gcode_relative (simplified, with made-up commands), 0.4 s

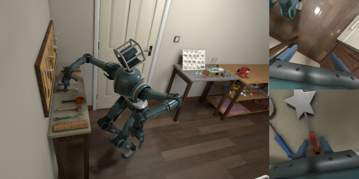R 460 -386 14, 19 -7 -98, 35 94 0, 44. L 317 472 58, 0 0 -100, 0 100 0, 110. Base. Camera 908 945 961, -61 -58 -54, -75 64 15

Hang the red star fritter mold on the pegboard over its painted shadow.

T1 G91 G1 X-0.1 Y0.1 Z3.0 A-0.1 B0.0 C0.0 S3.8
